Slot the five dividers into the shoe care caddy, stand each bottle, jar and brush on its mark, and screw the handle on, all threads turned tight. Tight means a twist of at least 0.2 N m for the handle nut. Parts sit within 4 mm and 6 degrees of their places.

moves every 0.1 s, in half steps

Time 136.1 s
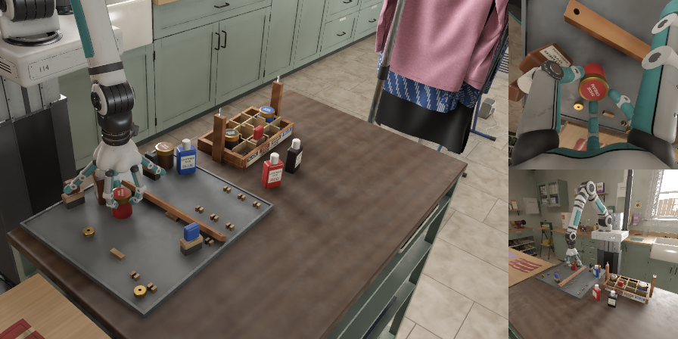C535 R438683481500600500544500410054t500465647i611464631m520528647r479529646l389464631e405531519

R498510501t500505500
Rt500505500i502499498m497495500r503496500
Rm497495500r503496500
Rt500500499m500499500r503496500
Rt500504498m498497498r501498499
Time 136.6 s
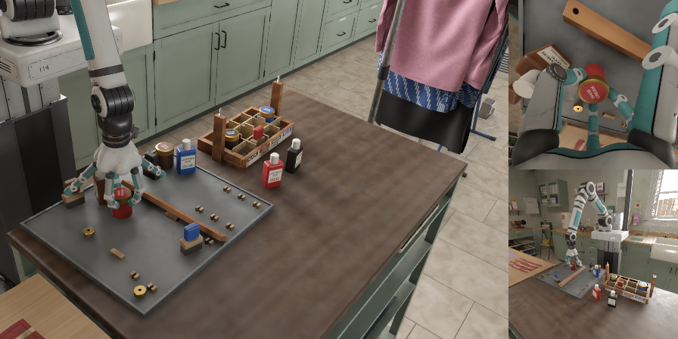C535 R438683481500600500544500410045t500469647i611464631m518525648r482525647l389464631e405532518

R498496501t500510496i499500501m495493496r503495497l501500500
R501482502t500515495i496501504m493490495r506492496l504501503
R505464507t500515494i493502506m492489495r507491495l506502505
R519442527500496500500i493503506l505502504
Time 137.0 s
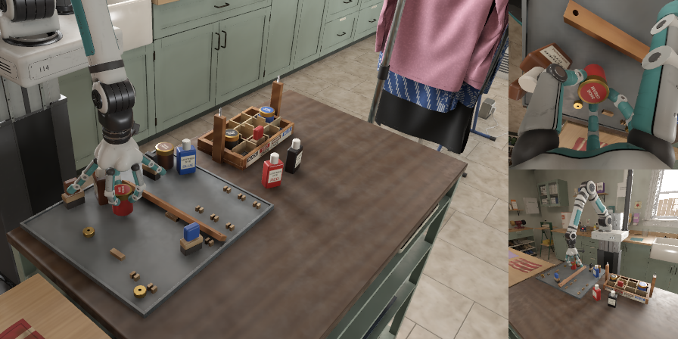C535 R439680481500600500544500410043t500471646i608465634m517525647r483525646l396466637e404529520

R535424548500492500500t500513494i494502505r506490495l503501502
R548416565500490500500i495502504l502500501
R556418574502488499500m493489495
R563424580502486499500
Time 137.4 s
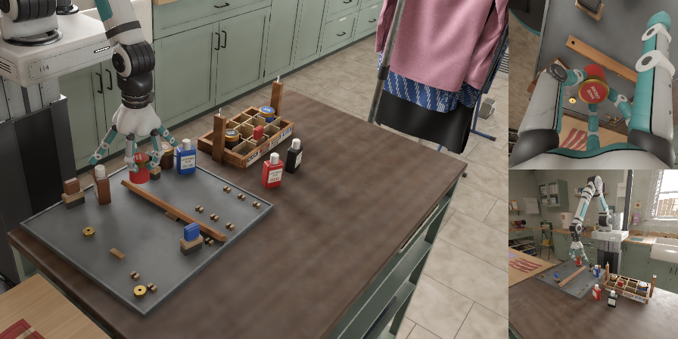C535 R449663494500600500550500414043t500471646i601467639m517524647r483524646l403468642e400520535

R566430583502486499500
R567436585502486499500
R568440587502484499500
R569446591502484499500
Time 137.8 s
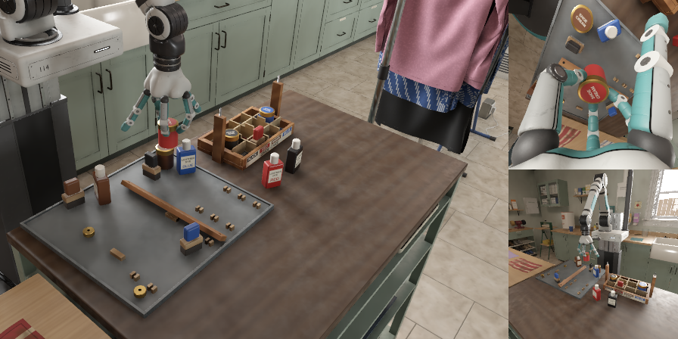C535 R463649513500600500560500420043t500471646i601467640m517524647r483524646l404468643e398516547

R572450592502484499500
R572454592502484499500
R574460593502484499500
R575470595502484499500i499500501r507491496l496499498
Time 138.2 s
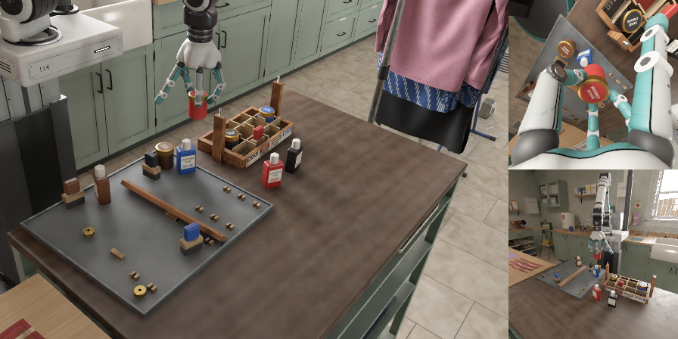C535 R479639534500600500569500428043t500471646i601467640m517524647r483524646l404468643e400516555

R576480597502484499500
R577492598502484499500
R574508597502484499500
R568534589501484497500l501501500
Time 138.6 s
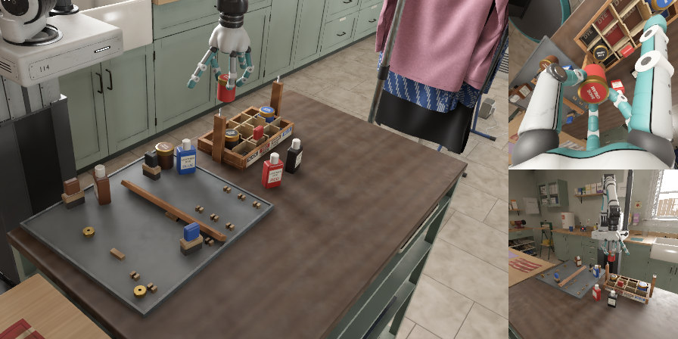C535 R496638556499600500577500436043t500471646i599468640m517524647r483524646l401467640e411520561

R560558579501486497500
R546584561502490499500l503501502
R533600543502492499500l505502503
R515598522
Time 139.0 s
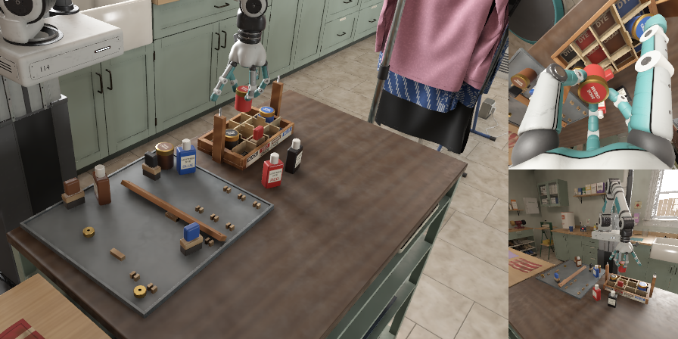C535 R507655570499600500582501443043t500471646i599468640m517524647r483524646l404469642e426531566

R505584507l502501501
R497560499m494488494l502500501
R496536500
R497520499499500498500
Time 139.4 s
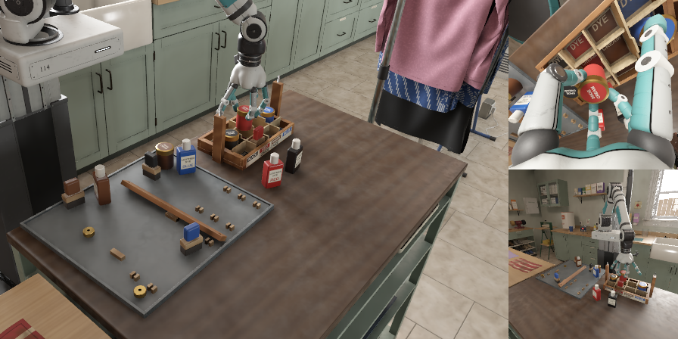C535 R508669571500600501583501444043t500471646i599468640m518524647r483524646l407470644e433538567

R497512499
hold
hold
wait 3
R495496498
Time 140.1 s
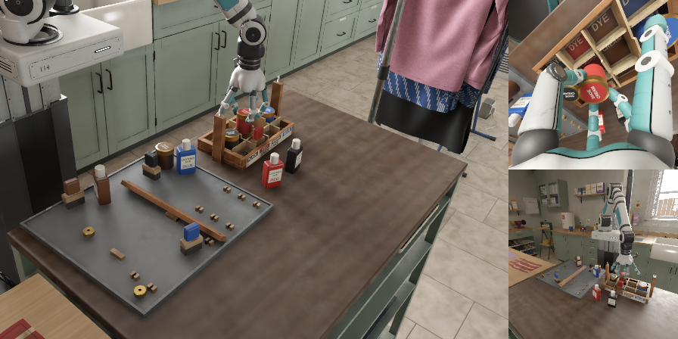C535 R508671571500600500583500444043t500471646i599468640m518524647r483524646l408470644e433539567

hold
Rm493489495r505490495
hold
hold
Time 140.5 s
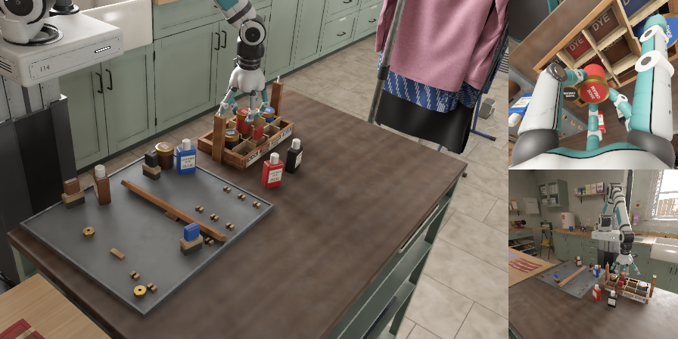C535 R508671571500600500583500444043t500471647i599468640m518524647r483524646l408470644e433539567

R498506501
R498516501500498500500
R498526501
R498534501
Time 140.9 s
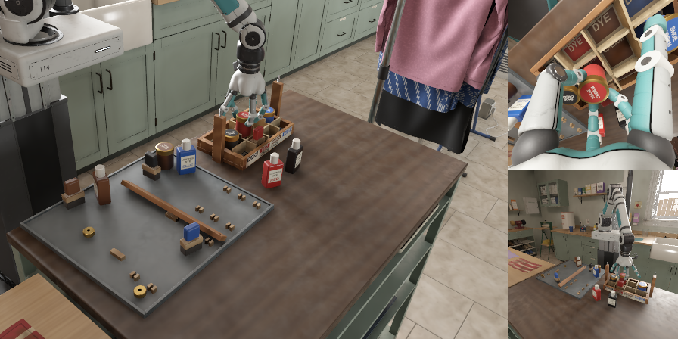C535 R508675571500600500583500444043t500471647i599468640m518524647r483524646l408470644e435541567

R498532501
R497524499
R496516500
R496508500t500510496m495492497r505493497
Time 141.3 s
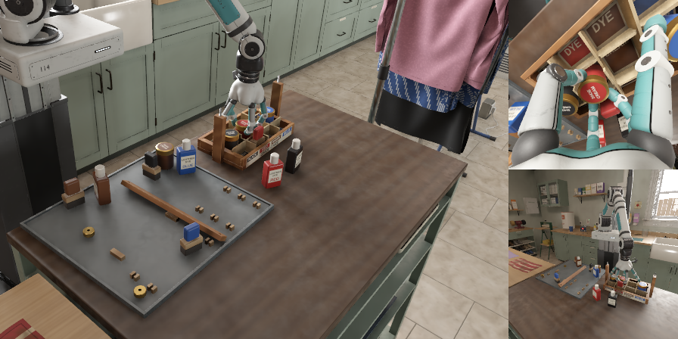C535 R508681571500600500583500444043t500471647i599468640m518524647r483524646l408470644e438545567

Rt500503499m498497499r502498499
Rt500499500m501500500r499500500
Rr499500500
Rt500499500m500501500r499500500
Rm500501500r500501500
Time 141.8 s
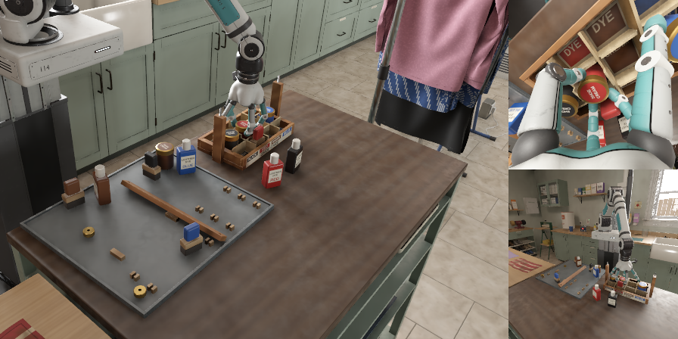C535 R508682571500600500583500444047t500468647i599468640m518526647r482525646l408470644e438545567

Rt500497500m502502500r498502500
Rt500496499m503503499r497504499
Rt500497500i501500499r498503500l499500499
R497496499i507498495m501502500r499501500l489497493
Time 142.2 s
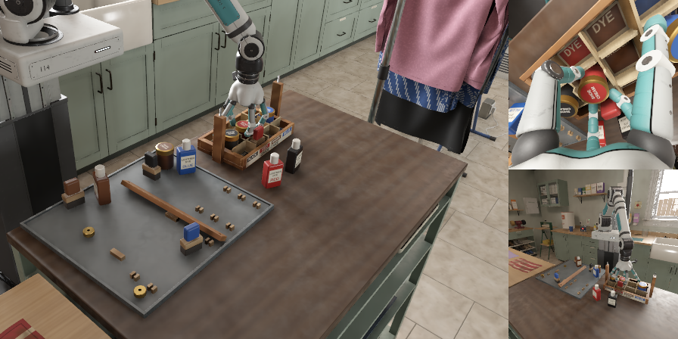C535 R508682571500600500583500444054t500465647i600468640m521528646r479529646l408470644e438545567

R497484499i508498494l487496492
R497468499t500501500i512496490l482494486
R494438496t500505500m498497500r502497500
R489406489t500508500m496494500r504495501
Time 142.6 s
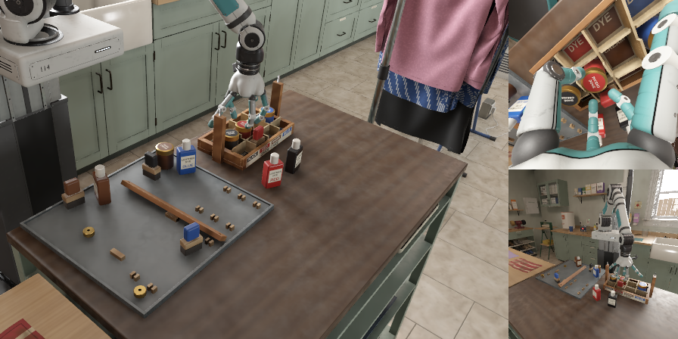C535 R508672570500600500583500444051t500468647i611464631m520528647r480527646l390464631e435541567

R473390472500498500500t500510500m494492500r505492501
R455392453t500506500m494492500r506492500
R437410435500496500500t500505500m497495500r503495500l499500500
R425434421500496500500t500502499m499499499r502498499
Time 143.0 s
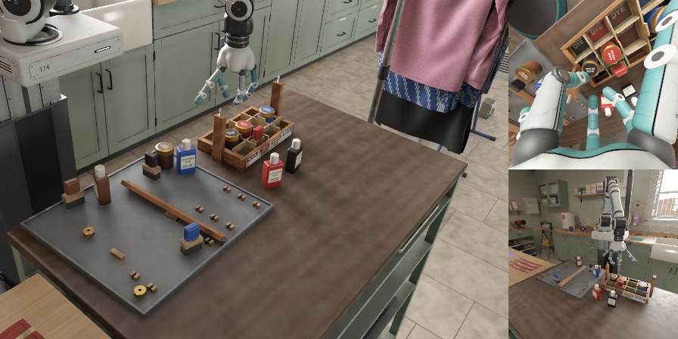C535 R498651559501600500585499447032t500476647i613463629m514520647r486520647l386463628e419526562

R416460411501496502500t500506498i499500501m497496498r503496498l502501502
R412484406499494503500t500501500i500500499m499498500r501499500l501500501
R412512406498494501500
R416536411498496501500m500500501
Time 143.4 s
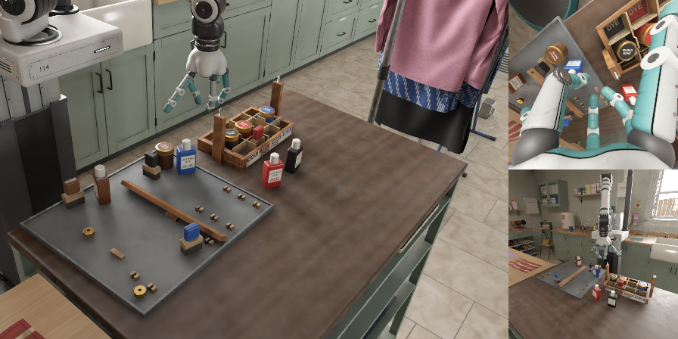C535 R482649541501600500586499450028t500478646i611464631m513518646r487518647l387463629e406518556

R432556428i502499498
R454568452498498501500i502499498
R473560472500498500500
R486544486i504499496
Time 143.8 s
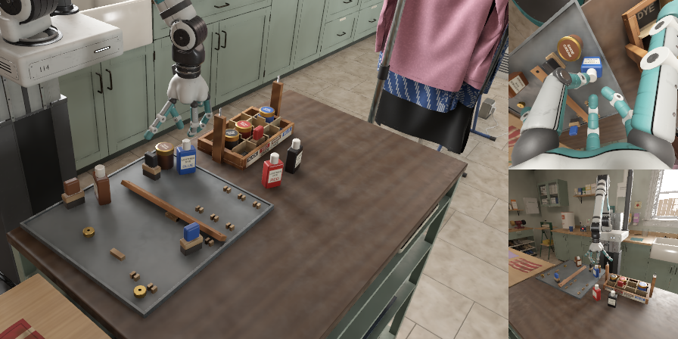C535 R471663529500600501587500451029t500478647i609464632m513518647r487518647l387463629e409521549

R491526495
R496514500
R496506502
hold
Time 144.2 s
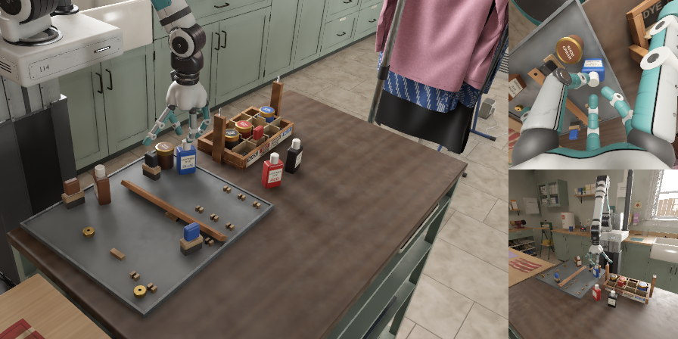C535 R471666529500600500587500451029t500478647i610464632m513518647r487518647l387463629e412522548

hold
R499508498498500501500
R499518498
R497522499
